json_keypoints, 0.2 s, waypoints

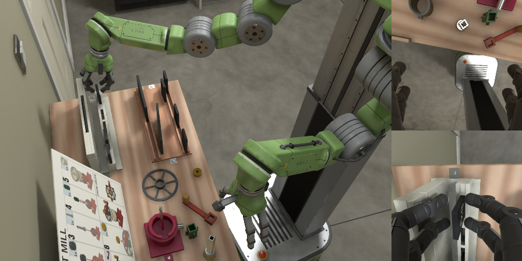R 592 -477 961, 22 -4 -97, -96 16 -22, 21, tips 18 -19 146, 18 19 146, -18 18 146, -18 -17 147. L 405 216 1085, 0 0 -100, 0 -100 0, 126, tips 18 74 147, 18 -74 147, -18 -74 147, -18 74 147. Base. Camera 711 542 2009, -27 -53 -80, -90 43 2
{"right": {"points": [566.0, -472.4, 1078.4, 612.1, -480.3, 966.0, 572.6, -473.6, 956.9], "thumb": [18.4, -18.6, 146.0], "index": [18.4, 18.5, 146.1], "middle": [-18.4, 17.6, 146.0], "ring": [-18.4, -17.4, 146.5]}, "left": {"points": [405.6, 216.2, 1204.7, 405.4, 143.4, 1084.6, 405.5, 289.5, 1084.9], "thumb": [18.4, 74.0, 146.6], "index": [18.4, -74.1, 146.5], "middle": [-18.4, -74.1, 146.5], "ring": [-18.4, 74.1, 146.5]}, "base": [0.0, 0.0, 0.000]}

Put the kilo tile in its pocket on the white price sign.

{"right": {"points": [566.0, -472.3, 1085.2, 613.2, -480.4, 973.1, 571.7, -473.4, 963.4], "thumb": [18.4, -19.6, 147.0], "index": [18.4, 19.5, 147.1], "middle": [-18.4, 19.2, 146.0], "ring": [-18.4, -19.7, 147.1]}, "left": {"points": [405.2, 216.3, 1204.9, 405.1, 143.4, 1084.8, 405.2, 289.5, 1085.0]}}
